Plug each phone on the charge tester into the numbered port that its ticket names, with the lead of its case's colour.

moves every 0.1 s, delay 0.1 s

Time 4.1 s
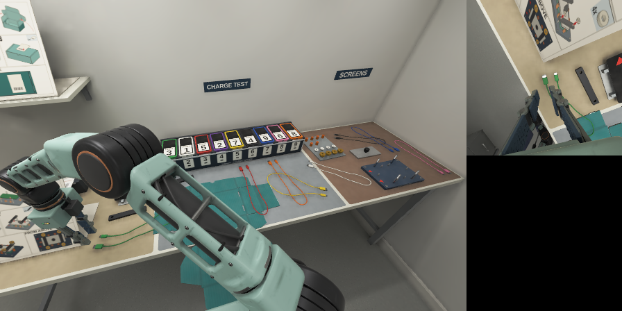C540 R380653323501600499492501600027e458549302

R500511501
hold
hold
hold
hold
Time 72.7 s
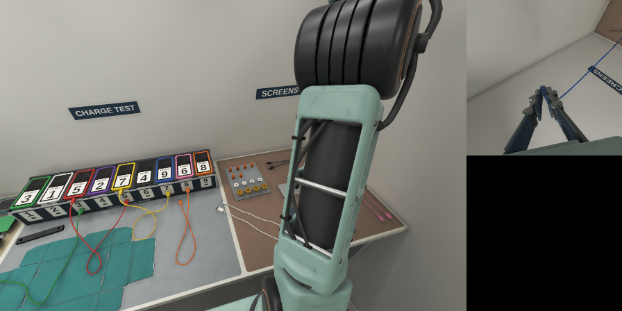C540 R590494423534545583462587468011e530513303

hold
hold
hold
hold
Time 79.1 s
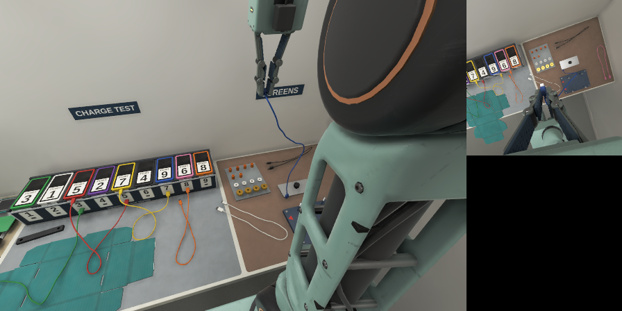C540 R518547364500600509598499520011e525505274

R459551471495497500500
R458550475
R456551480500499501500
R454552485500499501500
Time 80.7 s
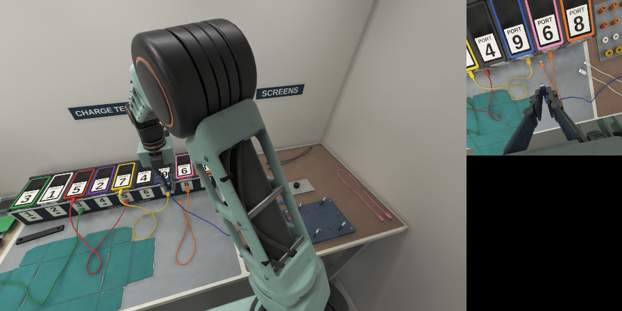C540 R443629357501600499597500525011e489520298

R477529529
R487519525
R494511518
R498504510
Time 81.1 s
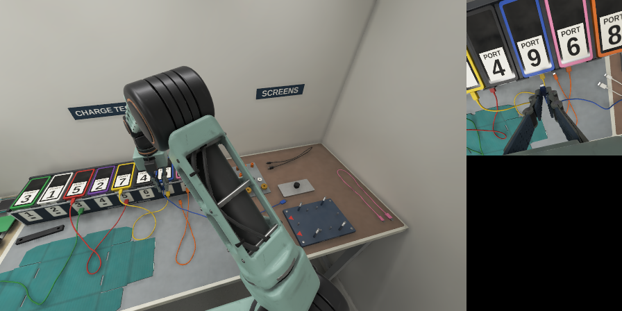C540 R430644369500600499597500525011e479533309

hold
hold
hold
R501500503
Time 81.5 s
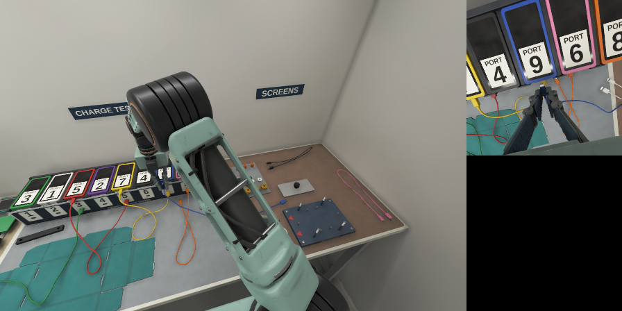C540 R430645372500600500597500525011e478534311

R501500505
R500500507
R499500508
R498500508
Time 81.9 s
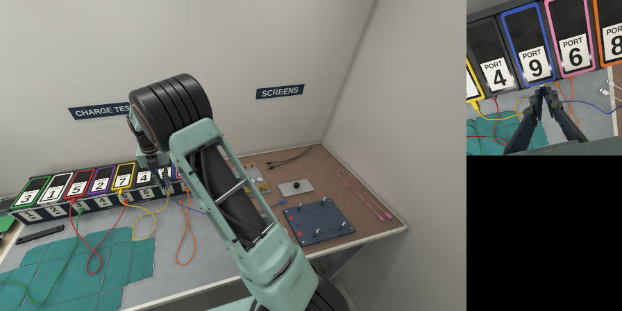C540 R430645374500600500597500525011e478535312

R498499508
R498500511
R497500512
hold
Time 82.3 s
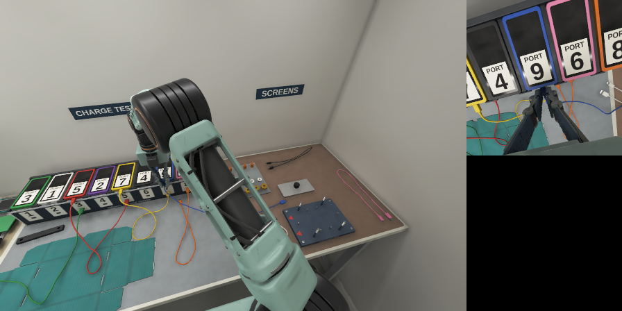C540 R429645376500600498597500526011e477537314

R498500509
hold
hold
R500500504
R501500501502500501517
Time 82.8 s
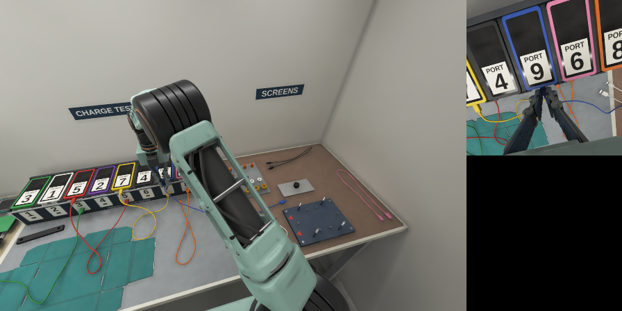C540 R429645376501600498597500526011e477538315

R501499500
R501499500
hold
R500499500
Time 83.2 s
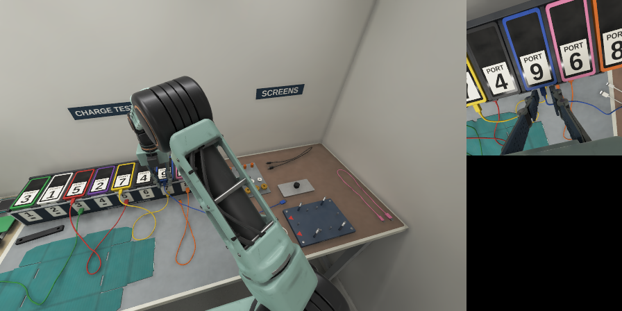C540 R429645375500600500597500526028e478536313

R502493500500501500500
R508487500500503500500
R525485500500508500500
R543487500500513500500
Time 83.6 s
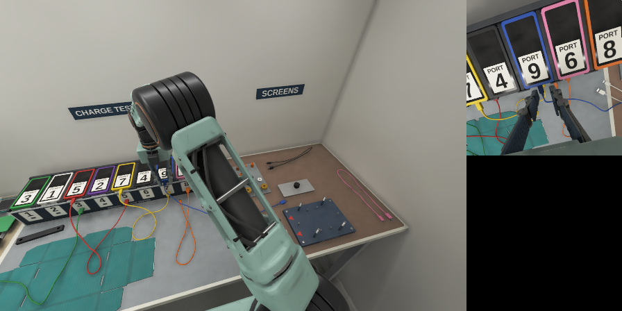C540 R432641375500600500597500522028e479535312

R556492499500517500500
R561497498500519499500
R563500498500520499500
R564500499500520500500
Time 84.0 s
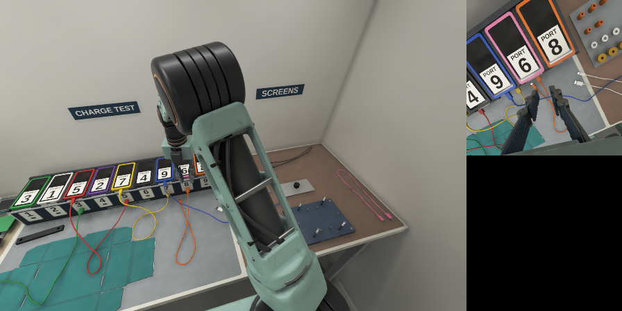C540 R457639375500600501600500496028e489525308

R564499499499520500500
R564499499499520499500
R564500499499520499500
R563500499500520499500
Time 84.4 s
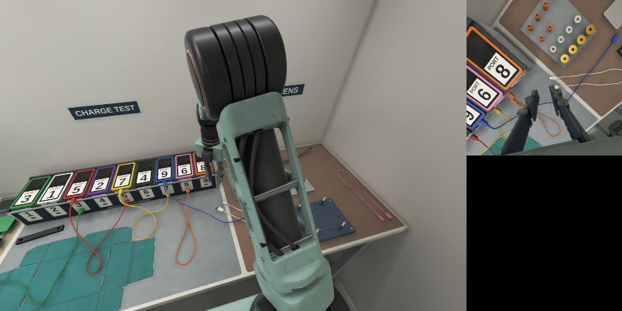C540 R485638375499600500594500466028e500518305

R563500499500520499500
R564500498500520499500
R565500499500520499500
R563500499500520500500
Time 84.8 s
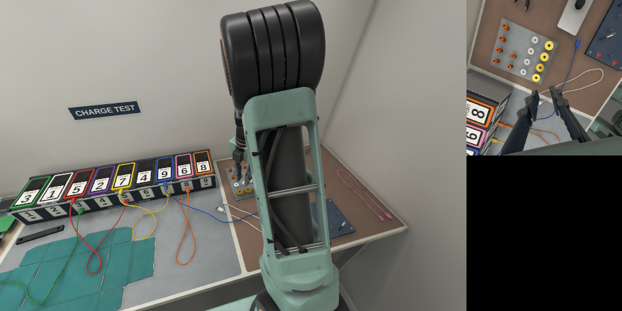C540 R513638374500600500579501439028e509516304

R563501499499520500500e513502508
R563502499500519499500
R560507499500518499500
R554515499500517499500
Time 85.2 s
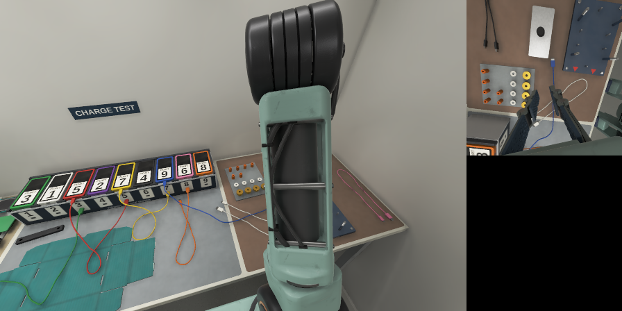C540 R540639374499600500558501419028e516516307

R538528500500512499500
R521538499500507499500
R508534499
R502523500
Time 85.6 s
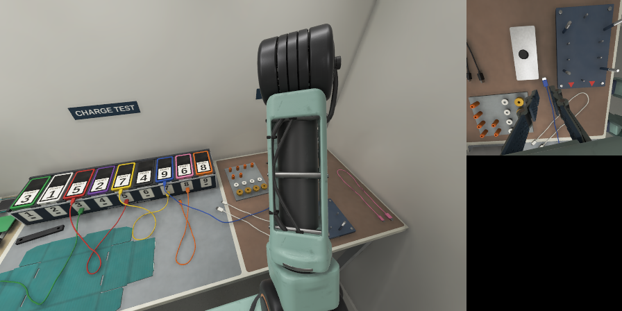C540 R555652374500600500544500410028e521522317

R499512500
hold
hold
R500499500
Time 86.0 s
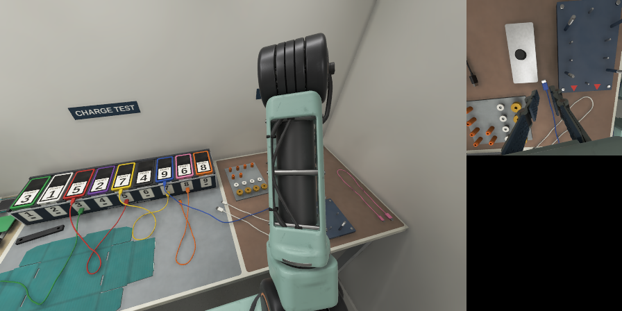C540 R555657374500600500544500410028e522525321

R500500500
R499505499
R498511498
R496519497
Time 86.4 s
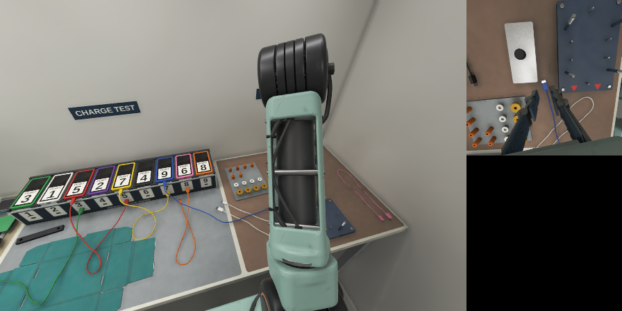C540 R555658374500600500544500410028e522525321

R496525496500499500500
R497522497
R498515499
R500507500
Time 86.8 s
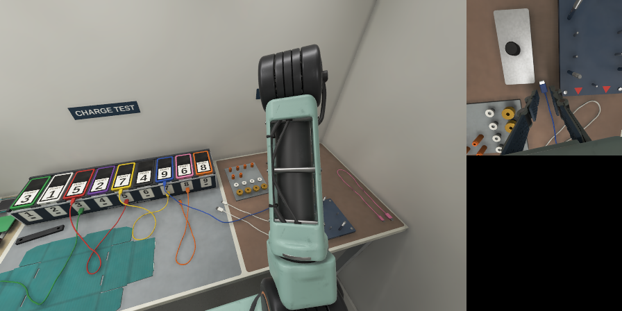C540 R553667372500600500545500411028e523529326

hold
R500500500
hold
hold
R500502500
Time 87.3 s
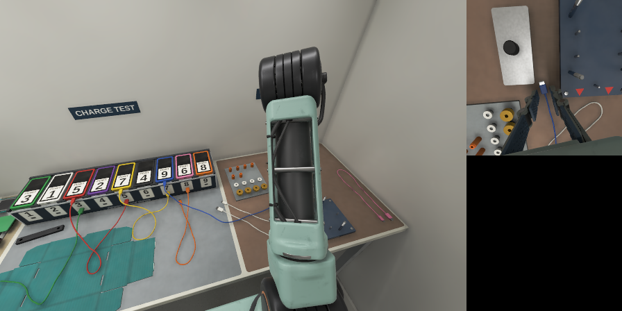C540 R553668372500600500545500411028e523530327

R500505499
R500506499
R500506500
R499505500
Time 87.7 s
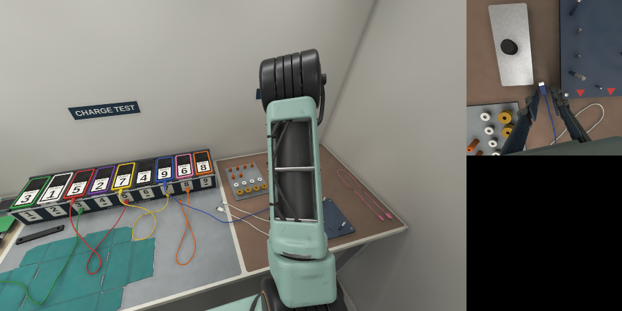C540 R553670372500600500545500411028e523530327

R500505500
R500500500
hold
hold
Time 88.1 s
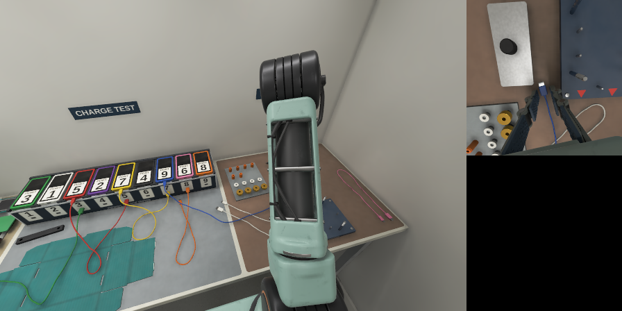C540 R553671372500600500545500411028e524531328

hold
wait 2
R500501500500499500490
R500502500500499500490
R500502500500499500473
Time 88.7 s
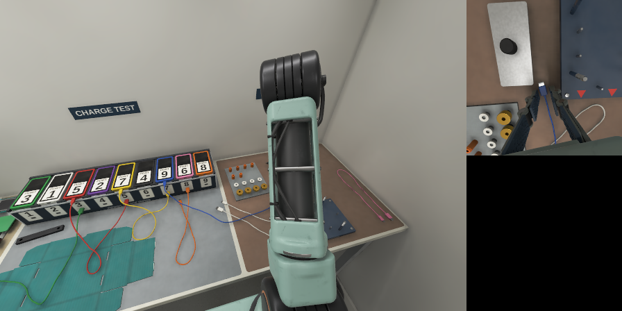C540 R553671372500600500546500411022e524531328

hold
hold
hold
hold
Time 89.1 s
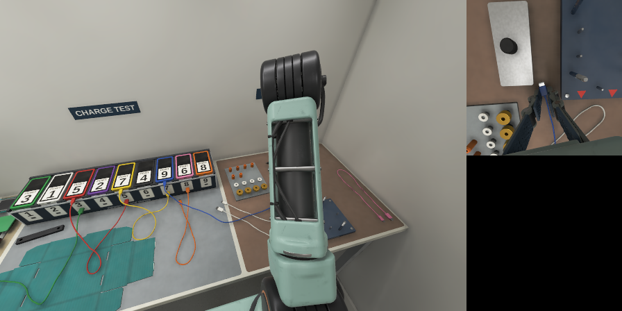C540 R553671372500600500546500411015e524531328

R499494500
R499486499
R497474497500499500500
R494466495499498500500
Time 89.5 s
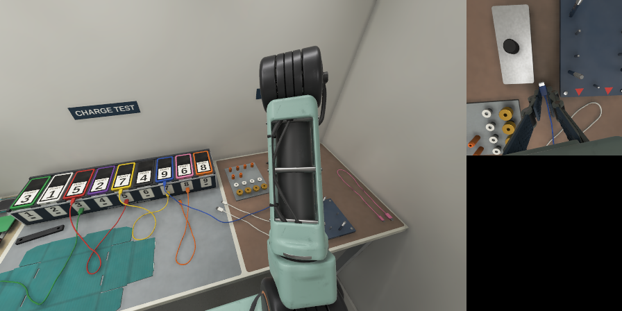C540 R553667372500600500547500412014e523529326

R486465489499494500500
R477470481499489500500
R468475473500483500500
R461479469500480500500
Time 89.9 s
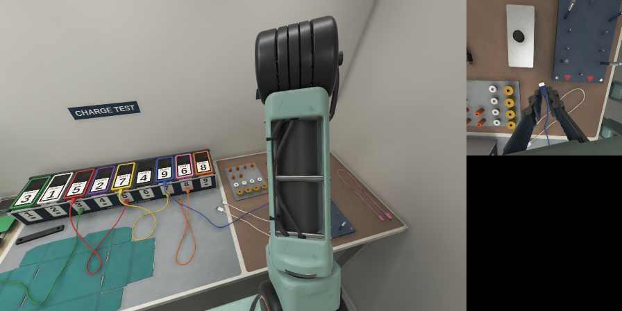C540 R545653365500600500557500418014e519519314

R456482468499477501500
R454485468499475501500
R454490471499474500500
R453494474499473500500
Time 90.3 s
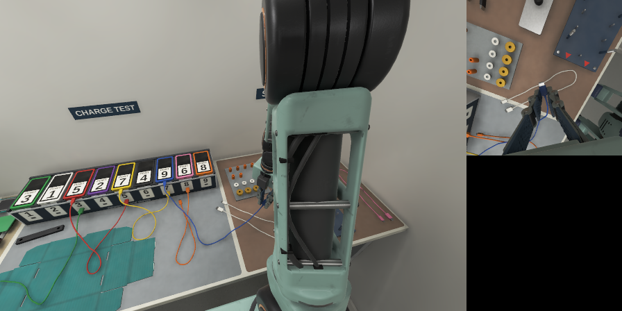C540 R526645351500600501582500443014e518510295

R452499477499472501500
R452502480499471501500
R451504486499471501500
R451505494500472501500
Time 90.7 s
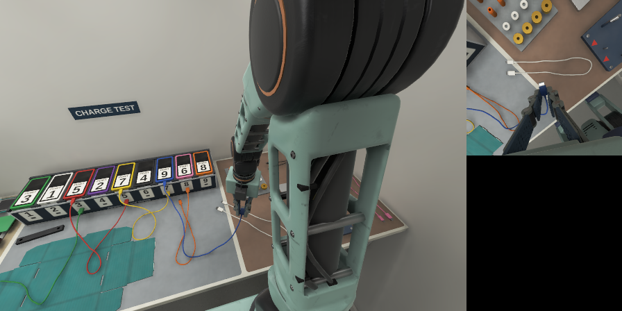C540 R505645342501600500599499483014e516508286

R453508508500475501500
R456510523500480501500
R461512538500486501500
R468513547500490501500
